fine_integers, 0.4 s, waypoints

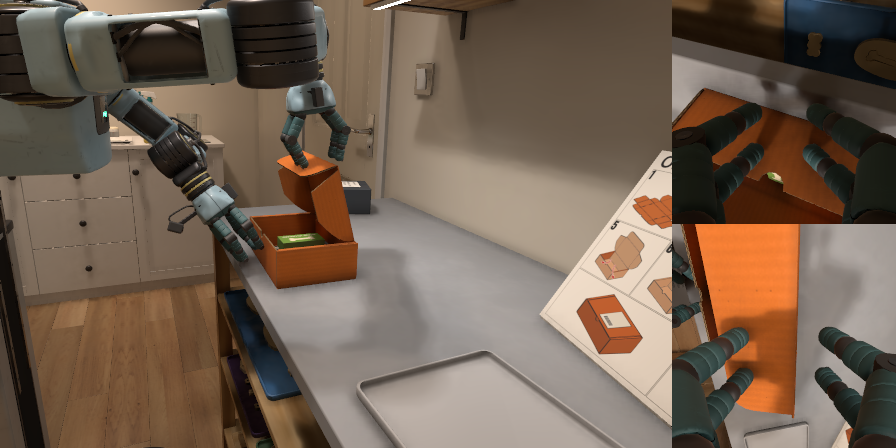R 475 -84 218, 17 0 -99, 99 -2 17, 52, tips 19 -34 131, 19 34 131, -19 34 131, -19 -34 131. L 347 -53 39, 54 -30 -79, 2 94 -34, 32, tips 19 24 131, 19 -24 131, -19 -25 131, -19 24 131. Base. Camera 175 -873 335, 38 88 -28, 92 -39 3
47546,-8415,21824,21578,21101,1774,5164,1861,-3400,13138,1857,3384,13098,-1857,3381,13136,-1857,-3396,13102,34656,-5279,3899,-1072,25377,-4548,3239,1851,2437,13098,1857,-2423,13130,-1857,-2455,13135,-1857,2381,13063,0,0,0

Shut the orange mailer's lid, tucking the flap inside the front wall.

46268,-7376,18544,22487,21987,-20,5190,1857,-3403,13037,1857,3421,13101,-1857,3406,13152,-1857,-3433,13105,34674,-5305,3884,-1079,25382,-4547,3216,1851,2397,13129,1857,-2412,13063,-1857,-2355,13035,-1857,2401,13068,0,4,3
